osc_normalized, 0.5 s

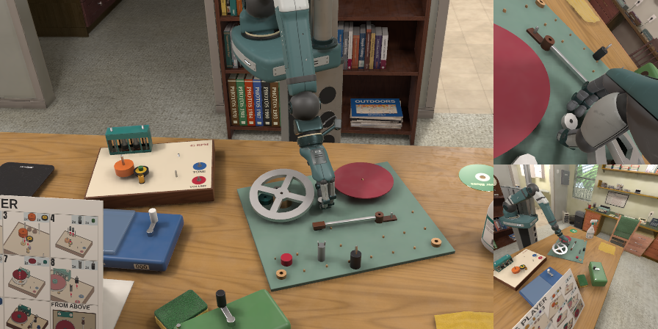R 150 589 25, 0 0 -100, 18 98 0, 31, tips 15 24 124, 23 70 125, 6 70 125. Base. Camera 680 1598 924, -26 -78 -57, -93 36 -6

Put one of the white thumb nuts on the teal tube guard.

[0.000, 0.000, 0.000, 0.000, 0.000, 0.000, 0.53, -0.001, 0.027, 0.000, 0.000, -0.025, 0.000, 0.000, -0.026, 0.000, 0.000, 0.000, 0.000]
